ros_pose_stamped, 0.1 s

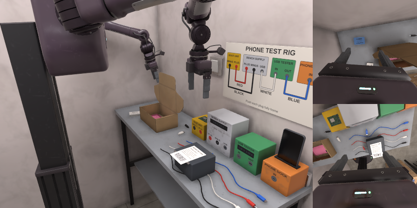R 459 -92 296, 0 0 -100, 0 -100 0, 110. L 468 503 211, 24 -3 -97, -7 -100 1, 86. Base. Camera 84 -809 546, 26 90 -35, 96 -29 -5
right_pose: {position: {x: 0.4590, y: -0.0916, z: 0.2964}, orientation: {x: -1.000, y: 0.000, z: 0.001, w: 0.001}}
right_gripper: {position: 0.1100}
left_pose: {position: {x: 0.4678, y: 0.5030, z: 0.2108}, orientation: {x: 0.992, y: -0.035, z: 0.123, w: 0.009}}
left_gripper: {position: 0.0860}
base: {forward: 0.0000, left: 0.0000, turn_left: 0.000}

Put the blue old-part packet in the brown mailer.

right_pose: {position: {x: 0.4594, y: -0.0917, z: 0.2959}, orientation: {x: -1.000, y: 0.000, z: 0.001, w: 0.001}}
left_pose: {position: {x: 0.4859, y: 0.5242, z: 0.1673}, orientation: {x: 0.993, y: -0.001, z: 0.121, w: 0.001}}
